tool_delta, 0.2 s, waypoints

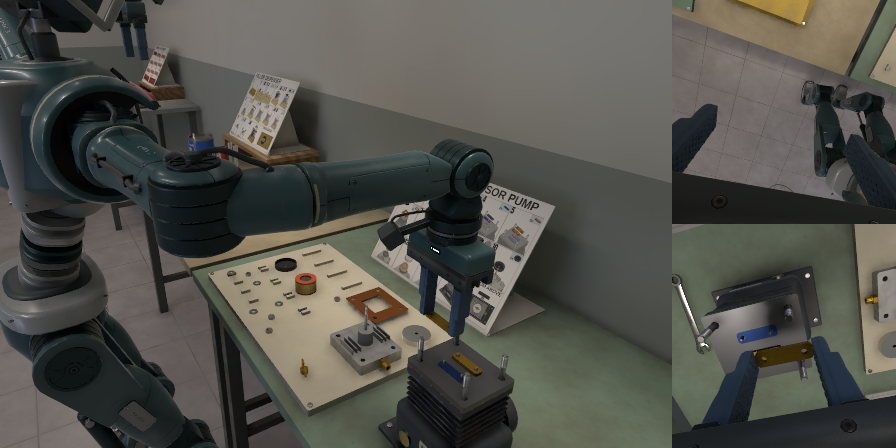R 144 375 547, -1 100 1, -51 -1 86, 47. L -516 93 1309, 0 100 0, 60 0 -80, 110. Base. Camera 605, 0 40 92, 100 0 0

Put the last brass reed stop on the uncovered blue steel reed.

R500471518501500499498 L500500500 B500500500
